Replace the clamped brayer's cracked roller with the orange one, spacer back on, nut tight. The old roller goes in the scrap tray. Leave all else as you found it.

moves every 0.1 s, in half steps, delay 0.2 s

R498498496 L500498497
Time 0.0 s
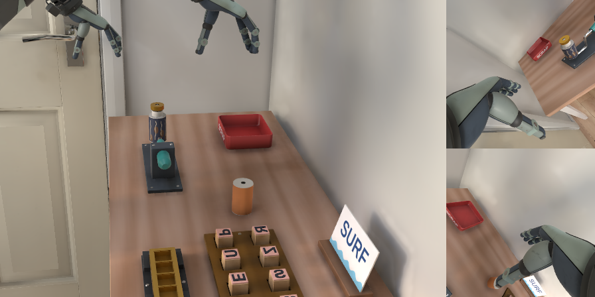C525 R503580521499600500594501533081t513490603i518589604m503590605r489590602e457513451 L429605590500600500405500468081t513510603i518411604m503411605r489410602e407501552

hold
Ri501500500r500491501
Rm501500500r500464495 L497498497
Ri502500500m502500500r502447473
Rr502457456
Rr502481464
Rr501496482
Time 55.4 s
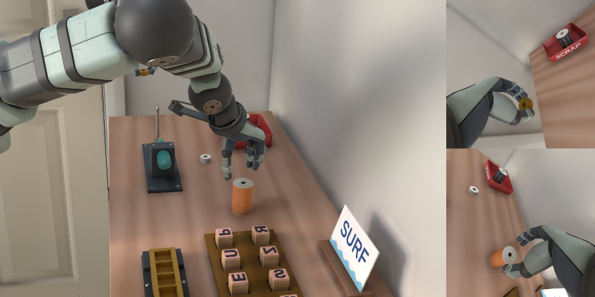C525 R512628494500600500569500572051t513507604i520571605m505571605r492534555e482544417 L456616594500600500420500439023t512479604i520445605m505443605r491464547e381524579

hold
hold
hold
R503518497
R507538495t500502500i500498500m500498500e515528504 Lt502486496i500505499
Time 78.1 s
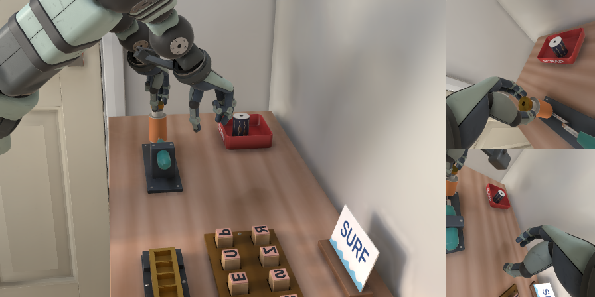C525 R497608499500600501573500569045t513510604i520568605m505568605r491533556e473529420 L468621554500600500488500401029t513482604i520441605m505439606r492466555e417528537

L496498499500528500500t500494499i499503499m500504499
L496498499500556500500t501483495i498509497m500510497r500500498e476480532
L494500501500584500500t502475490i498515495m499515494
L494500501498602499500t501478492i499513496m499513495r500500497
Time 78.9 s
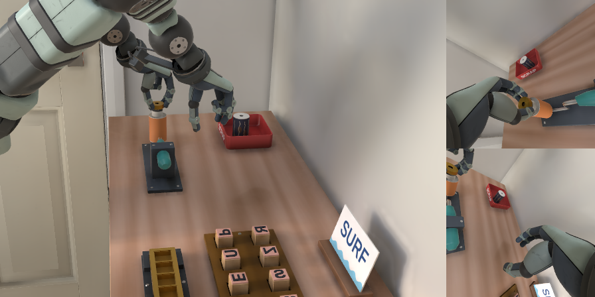C525 R497608499500600501573500569045t513510604i520568605m505568605r491533556e473529420 L468621553499600500412499452021t514476604i520444605m504442605r492466552e403521558

L495498503500612497500t499483494i498510497m501510497r500500498e461518569
L496498505498612499500t498485495i498509498r500500498
L498500506498612499500t499486495i499508498m500509497r500499498
L498500506498612499500t499489497i499506499m500507498
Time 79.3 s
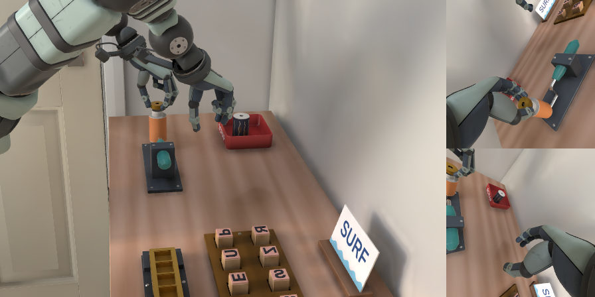C525 R497608499500600501573500569045t513510604i520568605m505568605r491533556e473529420 L467621553499600500405499531022t513477604i520444605m506441605r492466549e394523571

L498498506498612499500i499506498
L499498504500612500500r500499499
L501500506501614498500
L501498506500608500500t499491498i499505499m500505499
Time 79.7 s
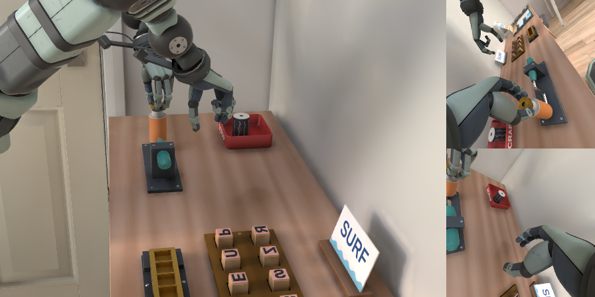C525 R497608499500600501573500569045t513510604i520568605m505568605r491533556e473529420 L467621554500600499449500586022t513477604i520444605m506441605r492465548e398530576

L499498504500586500500t500497500i500501500m500502500
L500498503500556500500t500501500i500500501m500500499r500501501
L499498502500530500500i500499500m500500499
L499500502502506501500t499501500m500499500
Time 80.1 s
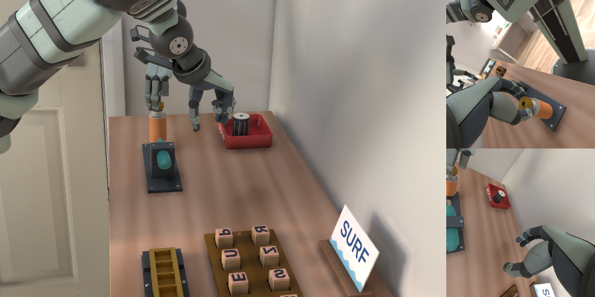C525 R497608499500600501573500569045t513510604i520568605m505568605r491533556e473529420 L467621555500600499521501598024t514478604i521442606m506440606r492465547e412540571

L497500500503478500500t499501500i500500499m500499500
L497498500501450498500t500504500i500497500m500497500
L496498499500420500500t500507500i499492500m500493500r500500502
L497500497500400500500t500507500i499492500m500494500r500501505e439462527
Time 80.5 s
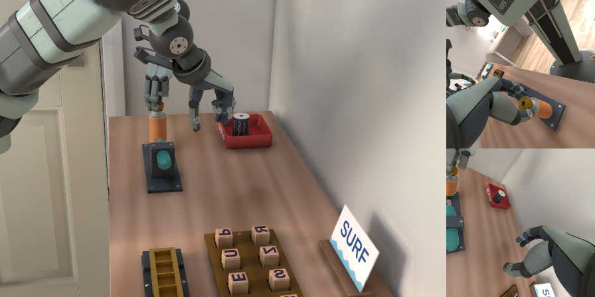C525 R497608499500600501573500569045t513510604i520568605m505568605r491533556e473529420 L467621555500600500514500599027t513479604i521441605m506438605r492465548e412540571

L497500497500390500500t499505500i499496500m500498500
L497498497500390500500r500500504
L498496496500390500500i500501500r500500503
L501498496501388498500
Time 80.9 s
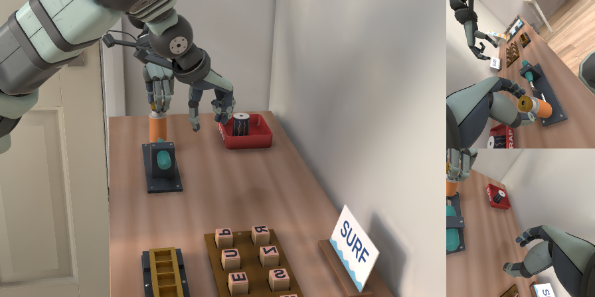C525 R497608499500600501573500569045t513510604i520568605m505568605r491533556e473529420 L467621554499600500443500582040t513486604i520434605m506433605r492466553e400532576

L500498497501388498500
L500498497501388498500
L503498497500392500500e538482435
L504498498500390500500e552504447
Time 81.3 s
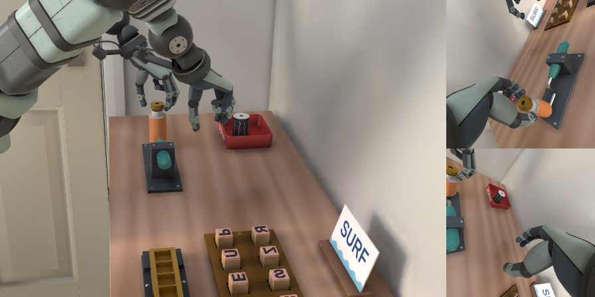C525 R497608499500600500573500569045t513510604i520568605m505568605r491533556e473529420 L467621554499600500400499503040t513487604i520434605m506434605r492466555e396521566

L503498500500392500500e563510433
L502498501501392498500t500499500i500502500m499502500
L501500498503390500500t500495500i500505500m499505500
L501498498502390501500i500505500m500505500
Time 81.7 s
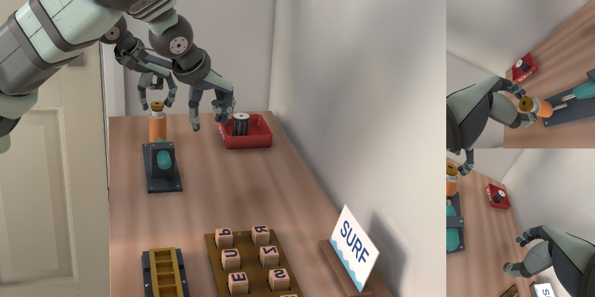C525 R497608499500600500573500569045t513510604i520568605m505568605r491533556e473529420 L467621554500600499421499438040t513487604i520434605m506434605r492466555e404521557

L500498500500410500500t500496500i500506500m500505500
L499500502498434499500t500496500i500506500m500505500
L496500502500466500500m500501500
L494500501500490500500t500496500i500500499
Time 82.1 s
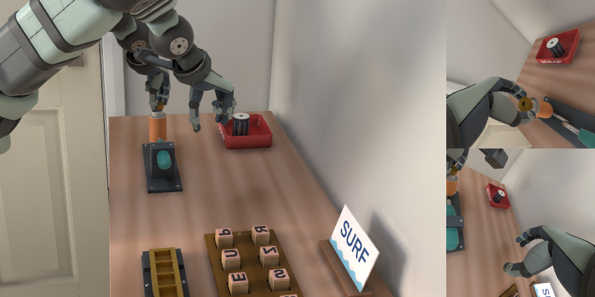C525 R497608499500600501573500569045t513510604i520568605m505568605r491533556e473529420 L468621554500600500486500401029t513482604i520441606m505439606r492466555e417528538

Lt500499500i500502499m500503499
Lt501488497i499508498m500508497r500500499
L497498500500502500500t501483495i499511498m500511497r500500497
L498500499500520500500t501481494i498513497m499512496
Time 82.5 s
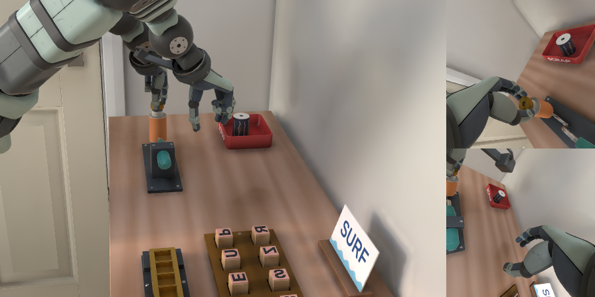C525 R497608499500600501573500569045t513510604i520568605m505568605r491533556e473529420 L468621554500600500491500400024t513478604i520442605m505441605r492466555e418528538

L496498499500542500500t502478492i498514496m499512495
L496498499500574500500r500500498
L494500501500596500500t502477492m500512496r500500498
L493498499498580499500t501477491r500500498e457480565
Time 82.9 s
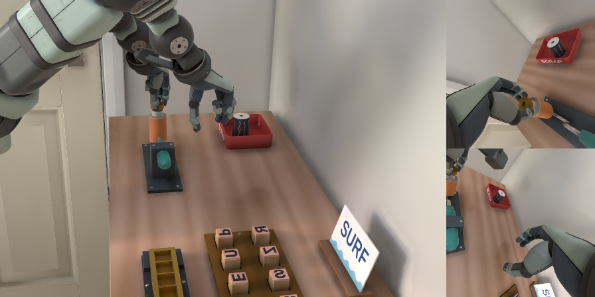C525 R497608499500600501573500569045t513510604i520568605m505568605r491533556e473529420 L468621554499600500461500408021t514477604i520444605m504442605r492466552e414524542

L494498501498554499500t501478492r500500498
L496500502500540500500t499483494i498511496m501510496r500500498
L496498502500536500500t499487496i498509497m501508497r500499498
L494498501500534500500t498490497i498507498m500506498
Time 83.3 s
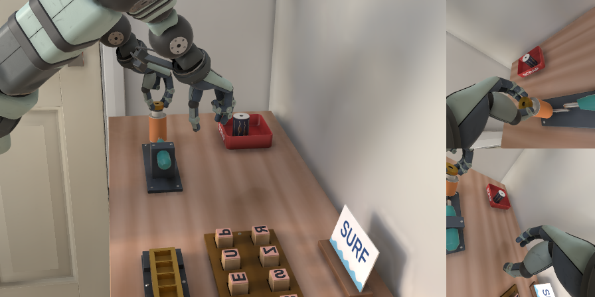C525 R497608499500600501573500569045t513510604i520568605m505568605r491533556e473529420 L468621553500600500423500436021t514477604i521444605m505442605r492466549e406521552

L494500501500536500500t499492498i499506499m500505499
L493500502500558500500r500499499e468498541
L493500502497586500500t500488497i499508498m500507498e459494544
L495500503497602500500t501486496i498509497m500508497
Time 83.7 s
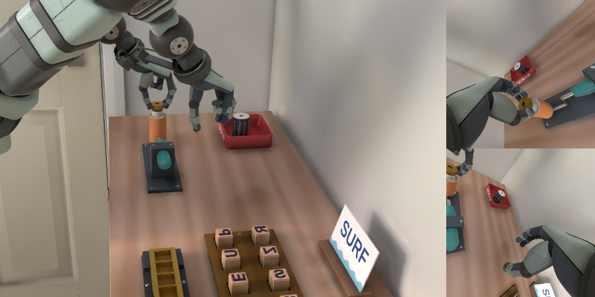C525 R497608499500600501573500569045t513510604i520568605m505568605r491533556e473529420 L468621553500600500410500457023t513478604i520444605m505441605r492465548e403521558

L495500503498608499500t501486496m500509497r499499499
L496500505498612499500
L496500505500614500500t501483495i498510498m500510497
L496500505500614500500t500482494i498511497m500510496
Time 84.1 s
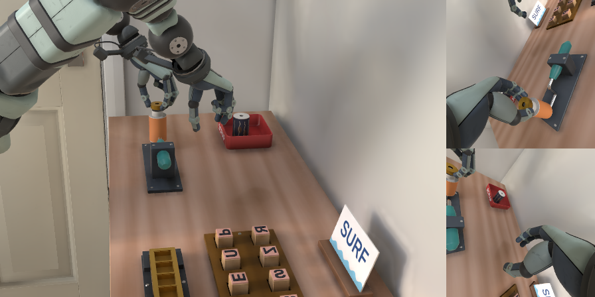C525 R497608499500600501573500569045t513510604i520568605m505568605r491533556e473529420 L467621553500600500405500530022t513477604i520444605m505442605r491464547e394523571

L498500506500612500500t500481494
L498500506498612499500t500482494
L501500506500612500500t500484495i499510497m500508497
L501500506500596500500t500492498i499505499m500504499
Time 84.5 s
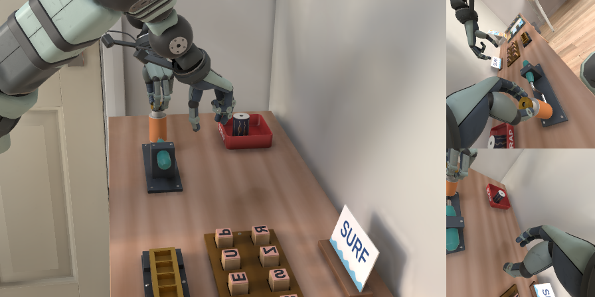C525 R497608499500600501573500569045t513510604i520568605m505568605r491533556e473529420 L467621554500600500469500595022t513477604i520444605m505442605r491464546e403534576

L499498504500572500500t500501500i499500500m500501500
L500498503500544500500i499500500m500500499
L499500502502518501500t500501500i500500499m500500499
L497500500502492501500t500501500i500500499m500499500
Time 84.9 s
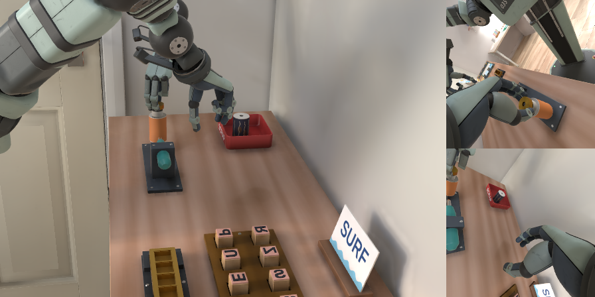C525 R497608499500600501573500569045t513510604i520568605m505568605r491533556e473529420 L467621555500600499523501597025t514479604i520442606m505440605r491464546e413541571

L497498500502466501500t499502500i500499500m500499500
L497498500500436500500t499506500i500495500m500495500r500500501
L496500499500408500500t499507500i500491500m500492500r500501504
L496498499500394500500i500494500m500495500r501503505
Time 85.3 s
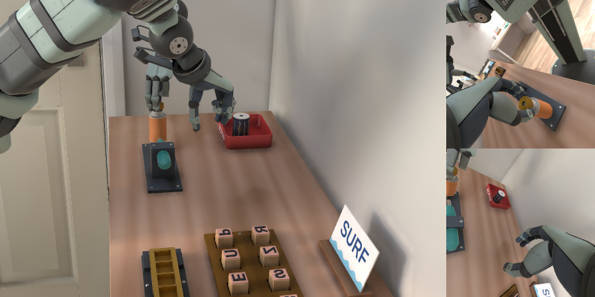C525 R497608499500600501573500569045t513510604i520568605m505568605r491533556e473529420 L467621555500600500500500600030t513481604i520440605m505438605r491464547e409538573

L497498497500388500500m500499500r501502506
L498498496501388498500
L498498496503388500500i500501500r500500503
L500498497500388500500r500500502e486466470
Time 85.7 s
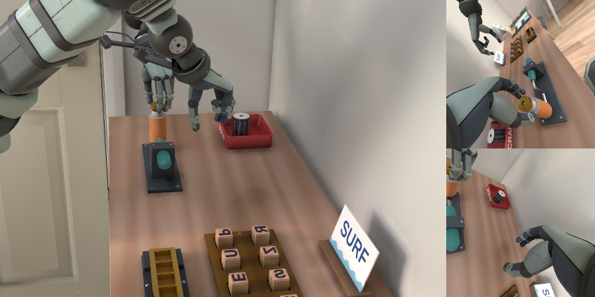C525 R497608499500600501573500569045t513510604i520568605m505568605r491533556e473529420 L467621554500600500427500568040t513486604i520434605m505434605r492466553e396528575

L501500498500390500500
L501500498501390498500r500500501e530472432
L503498497501392498500e544492440
L503496497500392500500e557506441
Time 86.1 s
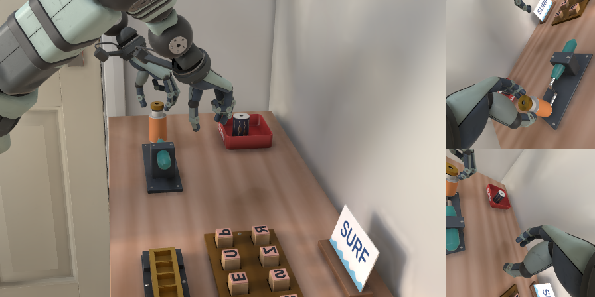C525 R497608499500600500573500569045t513510604i520568605m505568605r491533556e473529420 L467622554499600500400499492040t513486604i520435605m505434605r492466555e397520565

L501498498500392500500
L502498501500392500500t500497500i500503500m500503500
L503500500502390501500t500496500i500505500m500506500
L501500498503398500500i500505500m500505500
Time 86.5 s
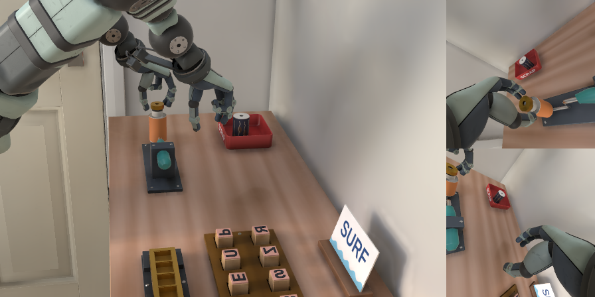C525 R497608499500600500573500569045t513510604i520568605m505568605r491533556e473529420 L467621554500600500428500430039t513486604i520435605m505434605r492466555e406521554

L498500499501422498500t500496500i500505500m500505500
L497498500498452499500i500505500m500505500
L496498502500478500500t500497501m500501500
L494500501500502500500t500497501i500501500m500499500
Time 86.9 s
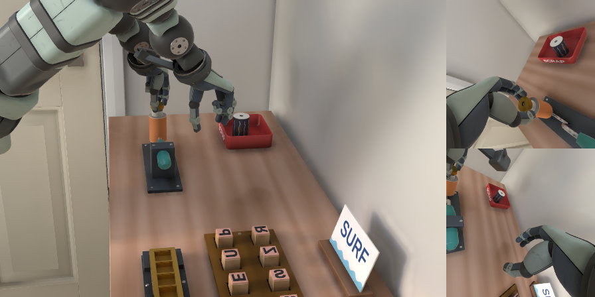C525 R497608499500600501573500569045t513510604i520568605m505568605r491533556e473529420 L468621554500600500489500401028t513481604i520441605m505439606r492466555e418528538

L496500499500530500500t500496501
L496498499500558500500t500493498i499505499m500506498e474478535
L494498501500586500500t501485495i498511498m500511497r500500497
L493500502498604499500t501487495i499510497
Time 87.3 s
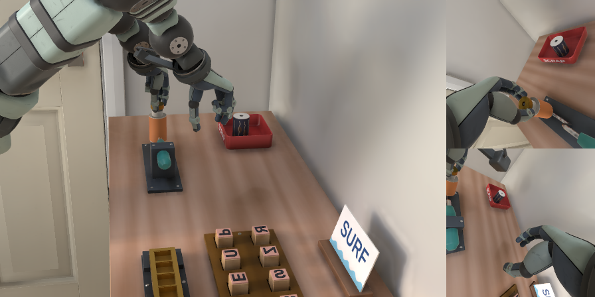C525 R497608499500600501573500569045t513510604i520568605m505568605r491533556e473529420 L468621554500600500477500403026t513479605i520442606m505439606r492466555e417527538

L493500502498610499500t500486495i499509497
L493500502500608500500t500483495i499509497m499509497r500500498e435492597
L493500502500608500500t500481493i498510497m499510496r500500498e440492572
L493500502500608500500t500477491i498512496m499512495r500500498e450502560
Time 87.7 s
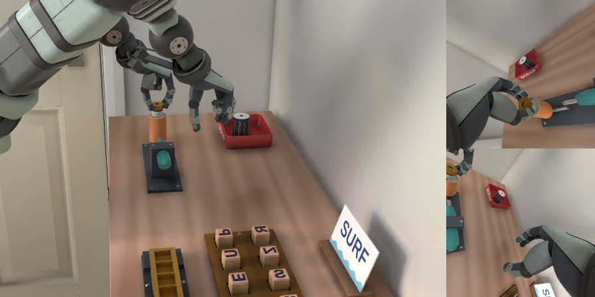C525 R497608499500600501573500569045t513510604i520568605m505568605r491533556e473529420 L468621553500600500416500446022t514477604i520444605m506442605r492466552e406521553

L495498503498610499500t500478492m500512496r500500498
L495498506498612499500r500500498
L496498507498614499500t500480493i498511497r500500498
L498498506498612499500t500483494i498509497m500510496r500499498
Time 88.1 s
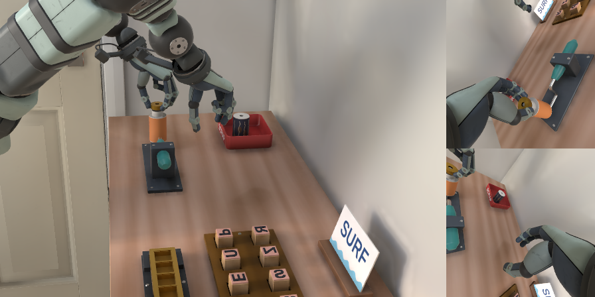C525 R497608499500600501573500569045t513510604i520568605m505568605r491533556e473530420 L467621553499600500403499523021t514477604i520445605m505442605r492466550e395522568

L498498506500614500500t499485495i499508498m500509497
L501498506500612500500t499488496i499507498m500508497
L501498506500610500500t499489497m500507498r500499499
L501498506500604500500t499492498i499504499m500505499
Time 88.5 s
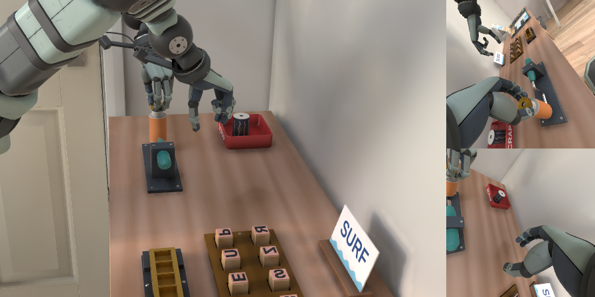C525 R497608499500600501573500569045t513510604i520568605m505568605r491533556e473529420 L467621554500600500461500592022t514477604i520444605m505442605r492465548e401533576

L501498506500584500500t500498500i500501500m500501500r500500501
L500498503500556500500t501500500i500499500m500500499r500501501
L499498502500528500500t500501500m500500499
L499498502501502498500m500499500
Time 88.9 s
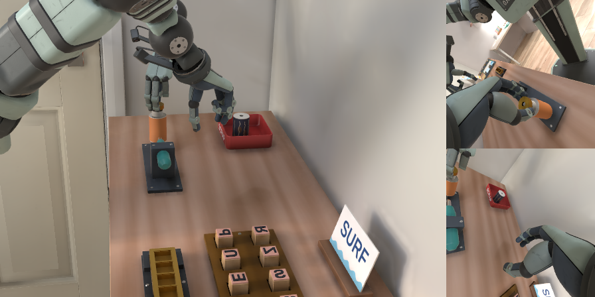C525 R497608499500600501573500569045t513510604i520568605m505568605r491533556e473529420 L467621555500600499521501598024t515478604i521443605m505440605r492465548e412541571

L497498500503476500500t499501500i500500499m500499500
L497498500502448501500t499504500i500497500m500497500
L497500500500420500500t499508500i499493500m500493500r500500503
L496500499500398500500i499492500m500494500r500501505
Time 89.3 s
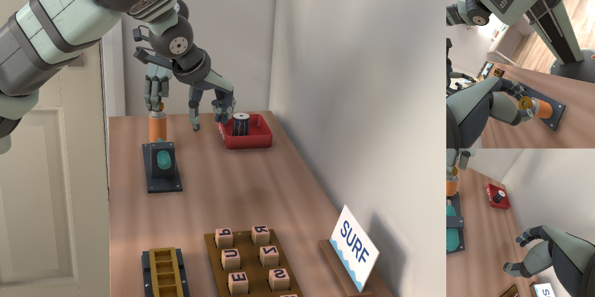C525 R497608499500600501573500569045t513510604i520568605m505568605r491533556e473529420 L467621555500600500506500600028t514480604i521441605m505438605r492465548e410538572

L495498496500390500500t499505500i499495500m500497500e437458520
L497498497500390500500i500499500m500501500r500500504
L500498497501388498500r500500503
L500500497501388498500
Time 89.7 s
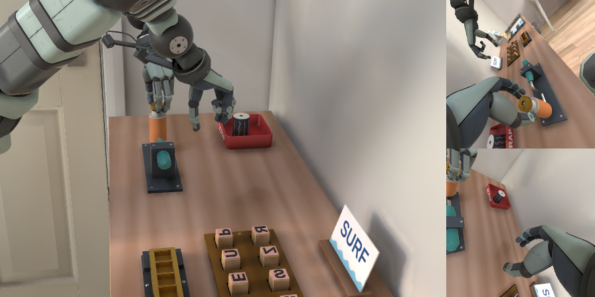C525 R497608499500600501573500569045t513510604i520568605m505568605r491533556e473529420 L467621554499600500433500574041t513487604i520434605m505433605r492466553e397529576

L501498496500388500500
L501498496500390500500
L503498497501390498500e538482435
L501498498501392498500e550506448
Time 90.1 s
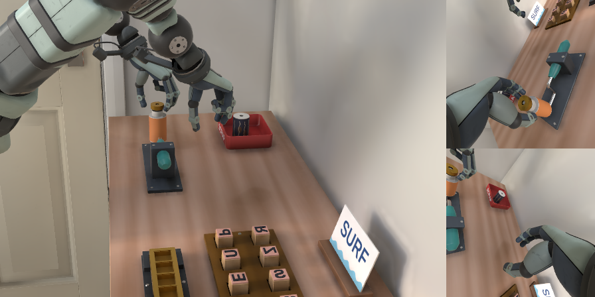C525 R497608499500600500573500569045t513510604i520568605m505568605r491533556e473529420 L467622554499600499400499500040t513487604i520434605m505434605r492466555e396521566

L503498500500394500500
L503498500500394500500t500498500i500502500m500502500e568512408
L501498498500390500500t500495500i500505500m500505500
L501498498500392500500
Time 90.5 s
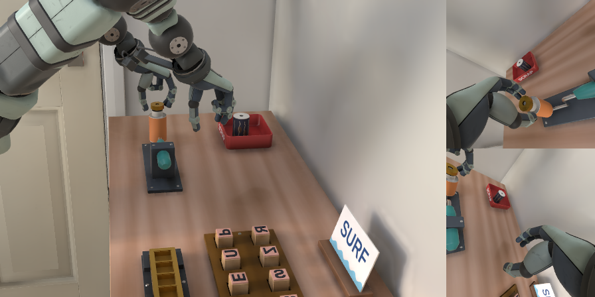C525 R497608499500600500573500569045t513510604i520568605m505568605r491533556e473529420 L468621554500600500429500429039t513487604i520435605m505435605r492466555e408522551

L500498500501412498500t500496500i500505500m500505500
L497500500500438500500t500497500i500505500m500505500
L496500502500468500500t500497500m501500500
Lt500497500i500499500
